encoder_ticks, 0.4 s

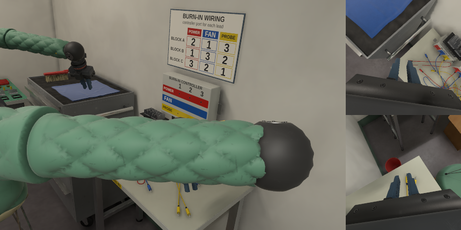R joints 99 51 -118 120 -98 103 -4, 610 -335 912, -17 -53 -83, -96 30 0, 20. L joints 125 76 -121 137 -107 88 -85, 589 406 1089, 34 24 -91, 57 -82 0, 20. Torso joints 681. Base. Camera 69 -782 1476, 64 66 -39, 74 -67 6
3172,2633,709,3414,929,3220,2001,20,3473,2911,669,3603,827,3048,1076,20,681,0,0,2048

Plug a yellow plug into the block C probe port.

3125,2600,699,3357,968,3194,2114,20,3474,2912,670,3604,828,3049,1076,20,681,0,0,2048
